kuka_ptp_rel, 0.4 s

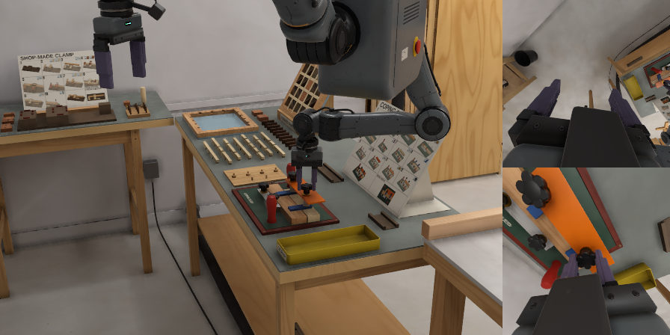R joints -29 7 -13 120 18 -91 64, 256 -215 109, 0 0 -100, -92 -39 0, 34. L joints 0 135 4 111 -74 43 119, 371 466 593, 0 0 -100, 0 -100 0, 94. Torso joints 742. Base. Camera -459 1457 883, 45 -82 -36, -88 -47 -2

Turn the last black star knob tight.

R: PTP_REL {A1 2.17, A2 2.62, A3 -5.38, A4 -0.87, A5 18.30, A6 -0.65, A7 34.04}
R: GRIP(0.0)
L: PTP_REL {A1 0.01, A2 -0.04, A3 -0.01, A4 0.05, A5 0.01, A6 -0.03, A7 0.03}
